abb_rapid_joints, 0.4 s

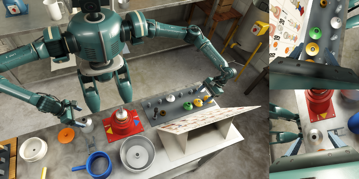R joints 109 73 -124 126 -73 51 -48, 347 -201 120, 1 49 -87, 100 0 0, 92. L joints 62 73 -73 64 -64 85 -105, 431 487 72, -2 -50 -87, -100 1 1, 70. Torso joints 415. Base. Camera 844 -93 926, -57 21 -80, 35 94 1
T_ROB_R: MoveAbsJ [108.8,72.6,-124.4,126.2,-73.1,51.1,-47.8], vmax, fine, tool0;
T_ROB_R: g_MoveTo 91.8;
T_ROB_L: MoveAbsJ [61.9,73.0,-72.8,63.9,-63.6,85.1,-104.8], vmax, fine, tool0;
T_ROB_L: g_MoveTo 70.0;
Set_torso [414.6];
Set_base [0.0,0.0,0.0];

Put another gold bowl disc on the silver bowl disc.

T_ROB_R: MoveAbsJ [108.8,72.6,-124.4,126.2,-73.0,51.1,-47.7], vmax, fine, tool0;
T_ROB_L: MoveAbsJ [61.3,72.4,-72.9,63.1,-63.8,84.6,-105.3], vmax, fine, tool0;
Set_base [-0.1,0.0,0.0];
